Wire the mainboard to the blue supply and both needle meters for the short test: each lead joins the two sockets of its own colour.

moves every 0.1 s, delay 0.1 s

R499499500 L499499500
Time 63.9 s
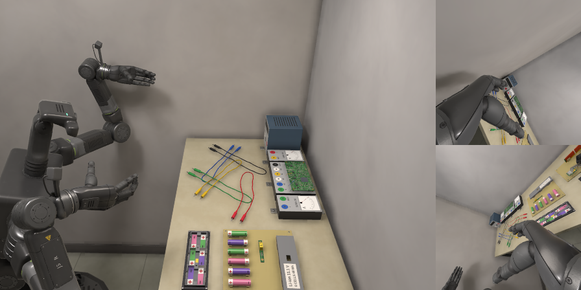C531 R431633431507502600594534493096t515488623i521606624m504606625r487607622l472604602e420694356 L424621574578505437439479423096t515512623i521394624m504394625r487393622l472396602e385690587

R498497500 L498497500
R497493499e492495495 L497493499e497496500
R496488499500500499500e486490491 L496488499500500499500e494491499
R496483499e484486491 L495482499e491488498
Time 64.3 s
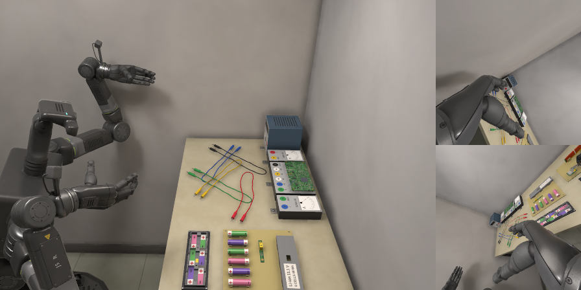C531 R431633431506502600594535493096t515488623i521606624m504606625r487607622l472604602e419693355 L424620574578506437440479423096t515512623i521394624m504394625r487393622l472396602e385689587

R497481500500500499500e485484494 L496480499e490485497
R498477500e485479495 L498476500e488480496
R498473499e484475494 L498473500500500500500e488477495
R498469499e483470493 L498469500e489474495
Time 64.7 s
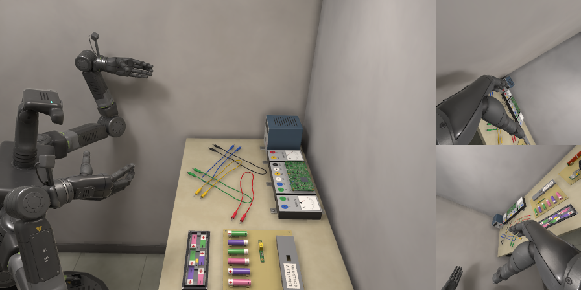C531 R430625430506502600594533493096t515488623i521606624m504606625r487607622l472604602e413686352 L423612573578505437439480423096t515512623i521394624m504394625r487393622l472396602e381682586

R499470500e484470493 L499470500e490474495
R499473500e487474496 L500474500e490477495
R499475500e489477498 L500476500500500500500e490479495
R499476500e490477499 L499476500e490478495
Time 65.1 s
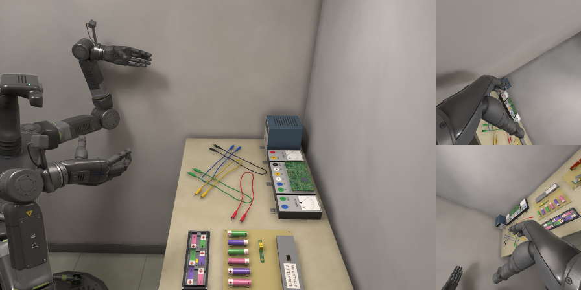C531 R429612430506502600594533493096t515488623i521606624m504606625r487607622l472604602e406675349 L422600573578505437439480423096t515512623i521394624m504394625r487393622l472396602e377672584

R499475501e490476498 L499475500e491477495
R499476500e491477498 L499476500e491478495
R500475500e491476498 L499475500e492477495
R500475500e491475498 L499475500e492476496
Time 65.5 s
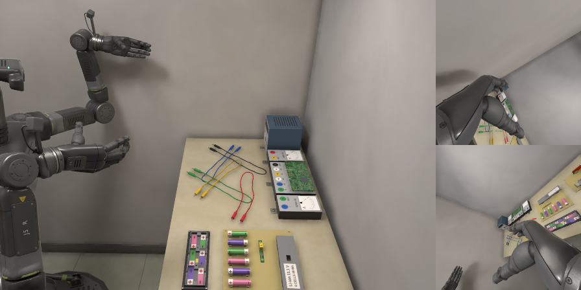C531 R429603430506502600594533493096t515488623i521606624m504606625r487607622l472604602e403665349 L423590573578505437439480423096t515512623i521394624m504394625r487393622l472396602e373663582

R500476500e491476498 L499476500e493477496
R499478500e492478498 L500478500e493479496
R499477500e492476498 L500477501e494478496
R499476501e493476498 L500477501e494477496
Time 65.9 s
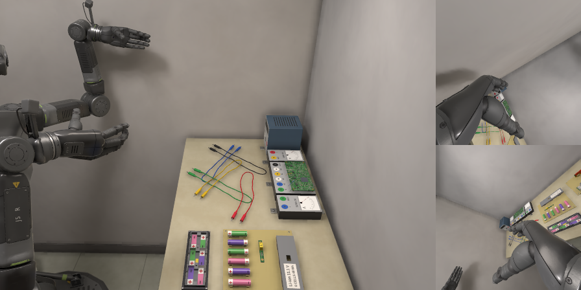C531 R429594430506502600594533493096t515488623i521606624m504606625r487607622l472604602e399656348 L423581573578505437439480423096t515512623i521394624m504394625r487393622l472396602e370654581

R500477500e493477498 L499478500e494479496
R500477500e493477498 L500478500e494478497
R500477500e493476498 L500477500e495477497
R500477501e494476498 L500478501e495477497
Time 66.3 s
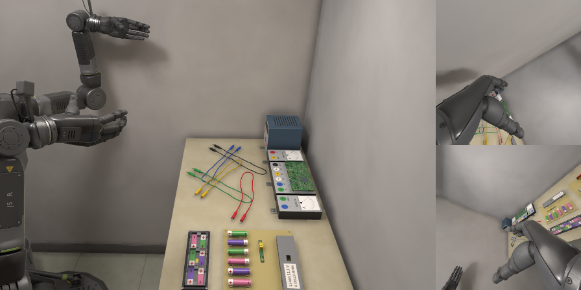C531 R430586430506502600594533493096t515488623i521606624m504606625r487607622l472604602e397646347 L423573573578505437439480423096t515512623i521394624m504394625r487393622l472396602e368645579

R500478500e494477498 L500478501e495478497
R500478500e494476498 L500478501e495477498
R500478500e495476498 L500478500e496477498
R500478501e496477498 L500479500500500501500e497478498
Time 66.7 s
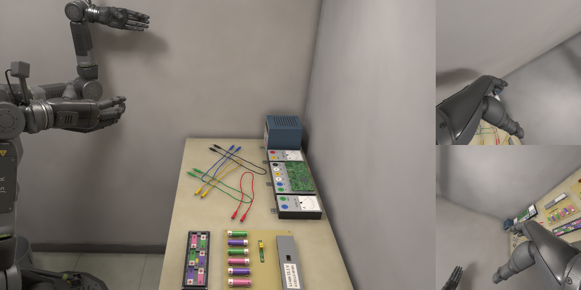C531 R430577430507502600594533493096t515488623i521606624m504606625r487607622l472604602e394637346 L423564574578505437439480423096t515512623i521394624m504394625r487393622l472396602e366636578

R500479501e496478499 L500480500e497479498
R500479500500500501500e496477498 L500479501e497479498
R500479500e495477498 L500479501e497480498
R500478500e495476498 L500479501e497479498
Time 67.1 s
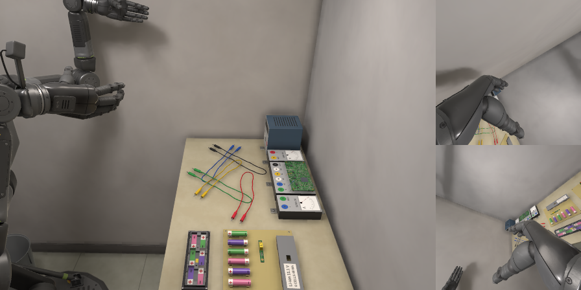C531 R430568430506502600594534493096t515488623i521606624m504606625r487607622l472604602e393628346 L424556574577505437439479423096t515512623i521394624m504394625r487393622l472396602e365628578

R500478501e495476497 L500478500e497479498
R500479501e494477497 L500480500e498480499
R500483500e494480497 L500483500e498483499
R500487500e494485497 L500487500e498488499
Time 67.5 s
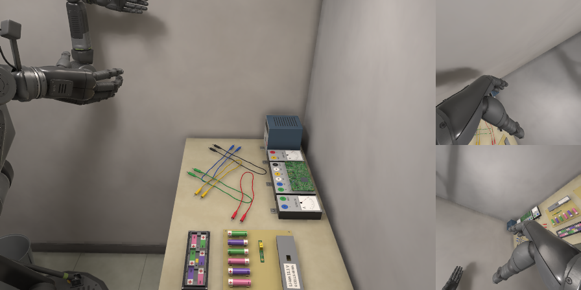C531 R431560430506502600594534493096t515488623i521606624m504606625r487607622l472604602e391619345 L424548574577506437439479423096t515512623i521394624m504394625r487393622l472396602e364620577

R499491500e495488497 L499491500
Re497493498
hold
hold
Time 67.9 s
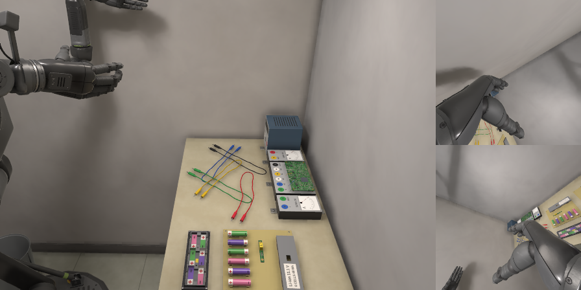C531 R431558430507502600594534493096t515488623i521606624m504606625r487607622l472604602e389614344 L424546574577505437439479423096t515512623i521394624m504394625r487393622l472396602e363616577

hold
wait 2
B505499497
R499499500 B513497491
B522495485
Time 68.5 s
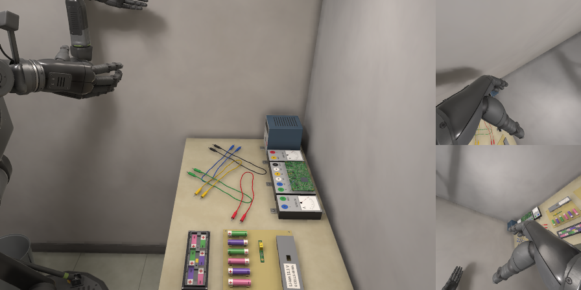C531 R431558430507502600594534493096t515488623i521606624m504606625r487607622l472604602e389614343 L424546574577505437439479423096t515512623i521394624m504394625r487393622l472396602e364616577

B530494480
B538492475
B545490470
B551488466
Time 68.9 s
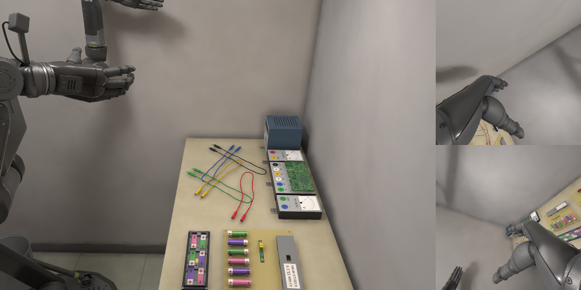C531 R441558425512502599593534488096t515488623i521606624m504606625r487607622l472604602e394614341 L442545569574505433435479427096t515512623i521394624m504394625r487393622l472396602e382616575

B556487462
L502499499 B559486460
B561485458
B563485457
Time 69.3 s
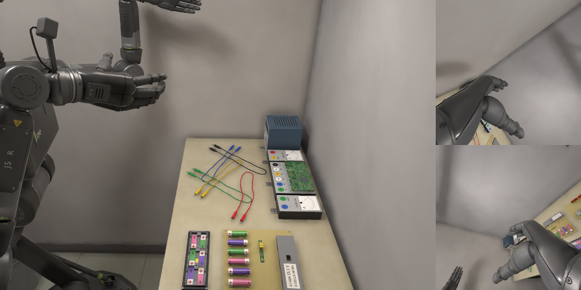C531 R457558416521502598592534479096t515488623i521606624m504606625r487607622l472604602e404614335 L472545558567505426428479433096t515512623i521394624m504394625r487393622l472396602e418616569

B563485457
B562485458
B560486459
B556487462
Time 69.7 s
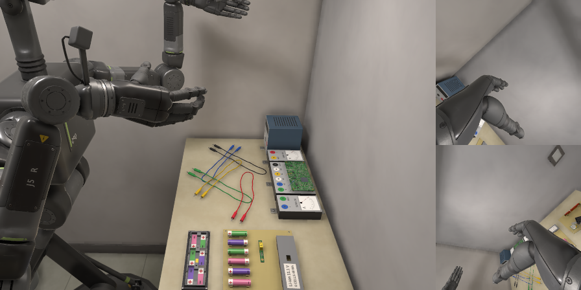C531 R478558400533502594588534468096t515488623i521606624m504606625r487607622l472604602e415614326 L511546540557505418421479443096t515512623i521394624m504394625r487393622l472396602e458616557

B552488465
B547489468
B540491473
B532493478
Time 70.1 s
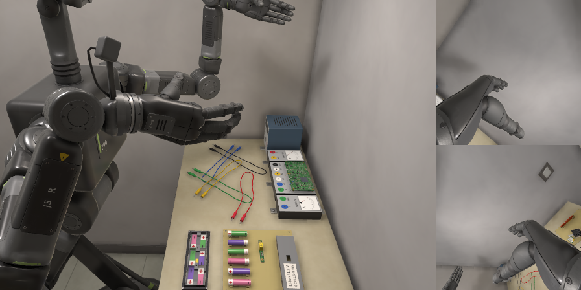C531 R495558384544502590584534458096t515488623i521606624m504606625r487607622l472604602e423614318 L543546519548505412415479452096t515512623i521394624m504394625r487393622l472396602e490616543

B525495483
B516497489
B508498495
hold
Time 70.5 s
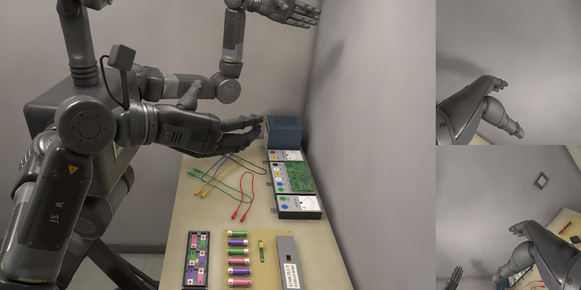C531 R503558374549502587582534453096t515488623i521606624m504606625r487607622l472604602e426614314 L559546506542506410412479457096t515512623i521394624m504394625r487393622l472396602e505616535

hold
hold
hold
hold
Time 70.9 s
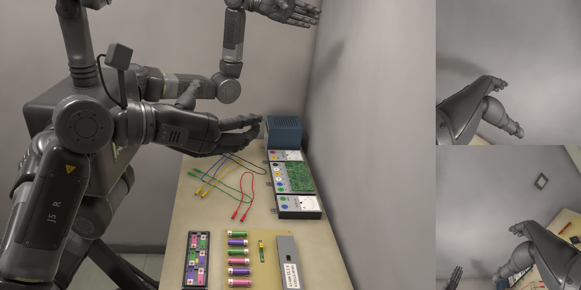C531 R502558374549502587581534453096t515488623i521606624m504606625r487607622l472604602e427614314 L559545506542505409412480458096t515512623i521394624m504394625r487393622l472396602e506616535

hold
hold
hold
hold
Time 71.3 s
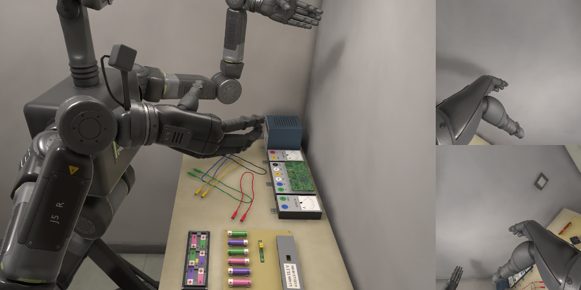C531 R503558374549502587581534453096t515488623i521606624m504606625r487607622l472604602e427614314 L560546505542505409412479458096t515512623i521394624m504394625r487393622l472396602e506616535

hold
Li499500500m500513500r500505501
Li496500500m500539491r500528499l501515506
Li495500500m501556468r501560478l505546502
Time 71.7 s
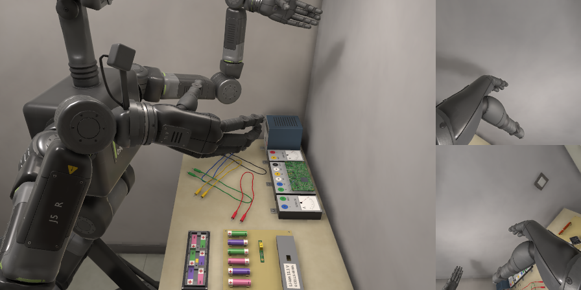C531 R503558374549502587581534453096t515488623i521606624m504606625r487607622l472604602e427614314 L560545505542505409412479458096t515512623i521394624m504397625r487394622l472396602e506616535

Li496500500m502545454r502558452l507563477
Lm502522461r504533448l506546454
Lr502507467l503517460
Ll501501481
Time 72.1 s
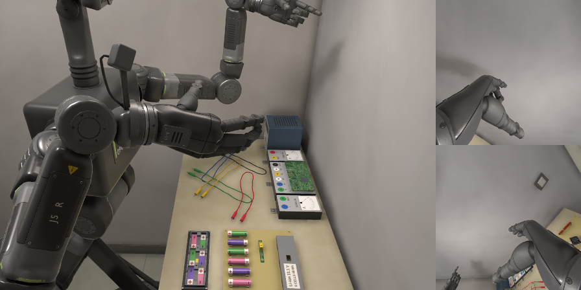C531 R503558374549502587581534453096t515488623i521606624m504606625r487607622l472604602e427614314 L560545505542505409412479458072t515512623i516395624m506456581r490460578l478461582e506616535

Lm500500498r500500498l500498495
R499500501 Lt500496501i499509501r500500499l501499496
R498503500500500501500 L499500501t500490501i499515501
R497508500500500503500 L498503501t500489501i500515496
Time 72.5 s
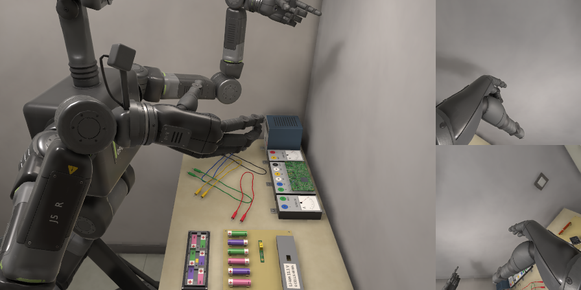C531 R503558374549502587581534453096t515488623i521606624m504606625r487607622l472604602e427614314 L560545505542505409412479458069t515511623i515397625m506456575r490460566l478461561e506616535

R496515500501500505500 L495509503t500489500i500513489
R494523500501500508500 L492518504501502500500t500490495i501513484
R492531500502500510500 L488529506503506501500t500488488i501511488
R490538500502500512500 L484539507505512501500t500488483i501510493
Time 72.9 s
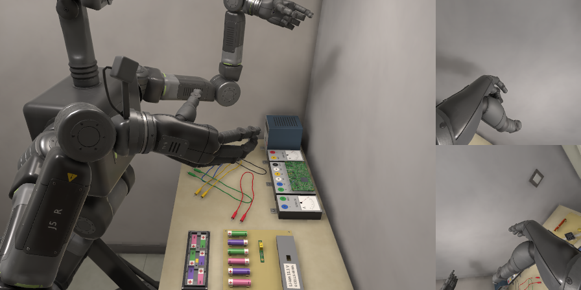C531 R502564373549504587579540453096t515488623i521606624m504606625r487607622l472604602e425617314 L558549506542506409411480458044t515496624i515419614m506456575r490460566l479461560e505620535

R490544500502500514500 L480548507508518502500t500490487i501509498e477532520
R490546500502500515500 L479554505511523502500t501489493i501506499e473531524
R489547500502500516500 L478556504512526501500t501489498i500505500e468527529
R489548500502499516500 L478557503513527500500t502489499i501505500e468524526
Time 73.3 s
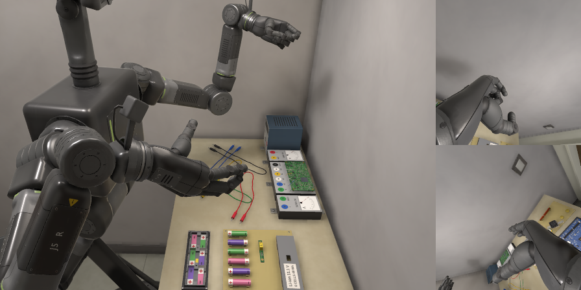C531 R498581373548510587570555455096t515488623i521606624m504606625r487607622l472604602e421627317 L551567508521516404405481476023t516482607i517431607m506456575r490460566l479461560e497632542

R489548499502499515500 L477556504513527499500t500498500i500501500e466518528
R489549499502500515500 L477557506513527498500t500499499i501506498m500500498r500500499l500500498e465513529
R490548498502500516500 L478557510512527497500t500502500i500502500m500500499r500500501l500501500e464508530
R490548499502500516500 L478557513512527496500t501497500m500500501r500500501e466502529
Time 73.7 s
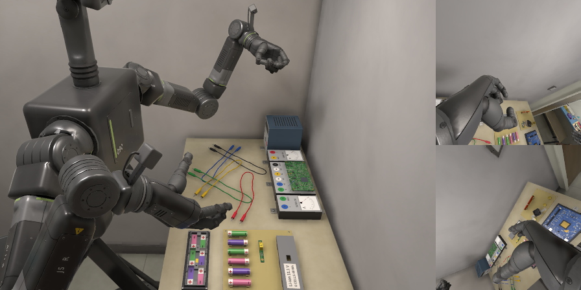C531 R494600373545517588558570457096t515488623i521606624m504606625r487607622l472604602e417639322 L540591510487532406402483508013t517474606i518435607m506456574r490460565l479460559e484640553

R490547499502500516500 L479556517512526495500t500498500i500501500m500500501l500500501e468497527
R490548499502500515500 L479556520512526494500t500492497i501508497m500500498r500499498l500499498e471493525
R490548498502500515500 L479556522511526493500t500498500i500499500m500499500r500499500l500499500e472486526
R490548498502500515500 L479556524510526492500m500500501e475483524
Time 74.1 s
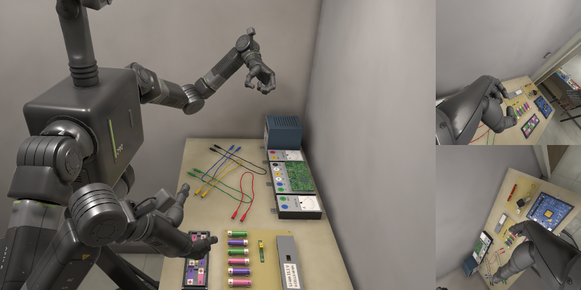C531 R489619372541523588541582460096t515488623i521606624m504606625r487607622l472604602e410648328 L531614517458548423410485540008t517471606i518439607m506457573r490460566l479461559e471640564

R491544498502500515500 L479555527509525491500r500500501e477479523
R492539499501500513500e479499503 L480554530509525491500l500501500e482479519
R494531499501500510500e480493497 L481552532508524490500e486480515
R495524499501500508500e485493497 L481552534507524490500e490482512
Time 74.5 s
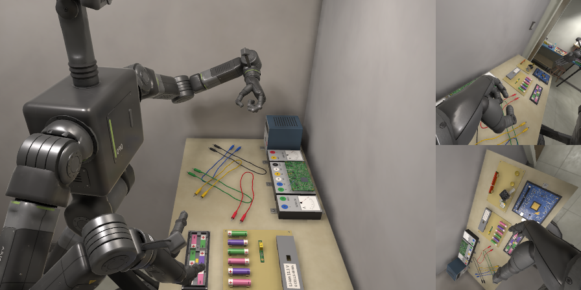C531 R485637372536527589525589463096t515488623i521606624m504606625r487607622l472604602e402652332 L522637528441562447427488567009t517470606i518436607m506457574r490459566l479461560e461632573

R497516498501500506500 L480551536506524489500e492483510
R499509499 L481549537505523489500e494489506
R500504499 L482548538505523489500e496492504
L483547537504523489500e498497502
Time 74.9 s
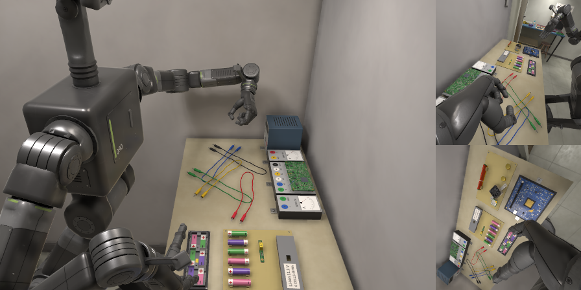C531 R484645372534529590517592464096t515488623i521606624m504606625r487607622l472604602e397651332 L514657544438573472450491586009t517470606i518436607m506457574r490459566l478461559e458626577

L485541534503524488500
L487534527502522488500
L491524520501519490500
L495513512501513493500
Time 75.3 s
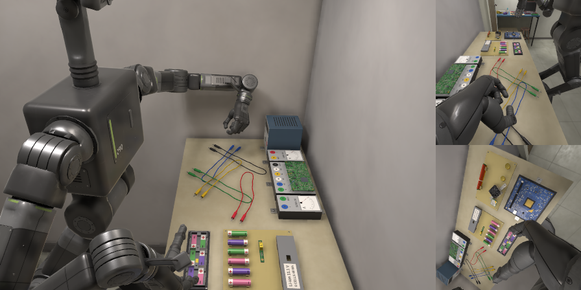C531 R484645372534529590517592464096t515488623i521606624m504606625r487607622l472604602e397651332 L508675558445583493477493597009t517470606i518436607m506457574r490459566l478461559e457626577

L499505506
L500501502501503499500e501496501
L501499500500501500500
hold
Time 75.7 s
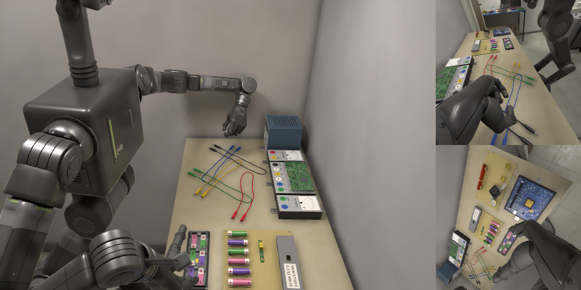C531 R484645372534529589517592464096t515488623i521606624m504606625r487607622l472604602e397651332 L507679562450586500488493599009t517470606i518436607m506457574r490459566l478461559e457626577

hold
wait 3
R501500499 L501499498
hold
hold
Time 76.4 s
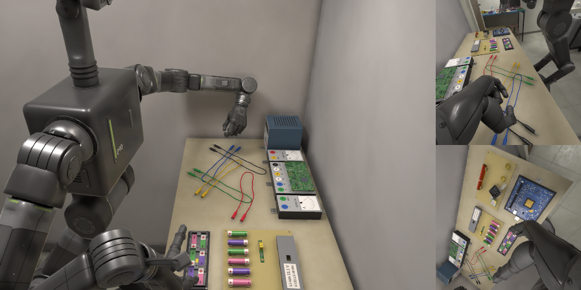C531 R484645372534529589517592464096t515488623i521606624m504606625r487607622l472604602e397651332 L507679562450586500489493599009t517470606i518436607m506457574r490459566l478461559e458626577

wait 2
L500501500500501500500
L498505502500506499500
L497510503501513498500e505502497
L495515505501519498500e508499497
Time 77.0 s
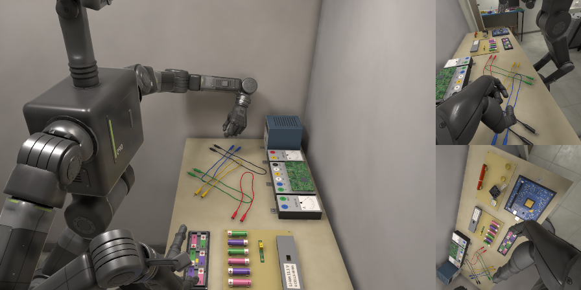C531 R484645372534529589517592464096t515488623i521606624m504606625r487607622l472604602e397651332 L507679562450587501491493599009t517470606i518436607m506457574r490459566l478461559e458626577

L494519507501524497500
L492523509501527496500e507502497
L491525509501529496500e505503497
L491527510500529496500e504503497
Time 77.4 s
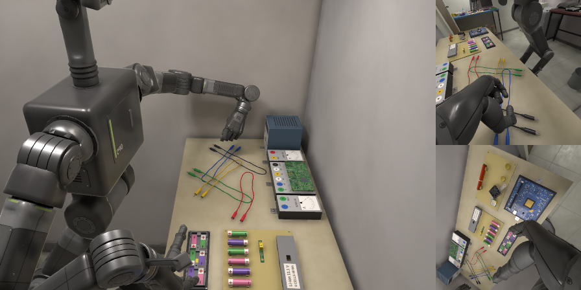C531 R484645372534529589517592464096t515488623i521606624m504606625r487607622l472604602e397651332 L504687566456588517521492597009t517470606i518436607m506457574r490459566l478461559e461627575

L491528509499528496500
L491528508499527497500
L492526507500524497500
L494519505500517498500
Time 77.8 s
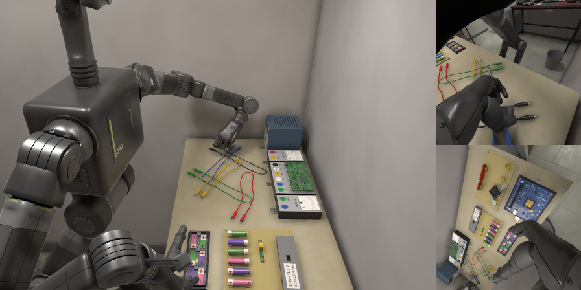C531 R484645372534529589517592464096t515488623i521606624m504606625r487607622l472604602e397651332 L501698570470591530556491583009t517470606i518436607m506457574r490459566l478461559e462629574

L497512503500509498500
hold
L500501500500501500500
hold
